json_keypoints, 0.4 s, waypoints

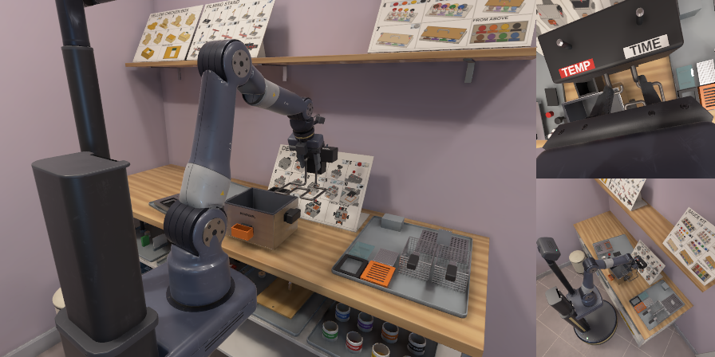R 582 -19 264, 42 1 -91, 5 -100 1, 47. Base. Camera -381 -502 563, 78 54 -31, 57 -82 0
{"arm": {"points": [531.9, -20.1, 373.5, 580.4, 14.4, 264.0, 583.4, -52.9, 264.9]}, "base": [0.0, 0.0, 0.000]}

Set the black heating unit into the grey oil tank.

{"arm": {"points": [497.4, 109.9, 365.6, 546.7, 141.1, 256.9, 550.2, 83.8, 257.2]}, "base": [0.0, -0.3, 0.000]}
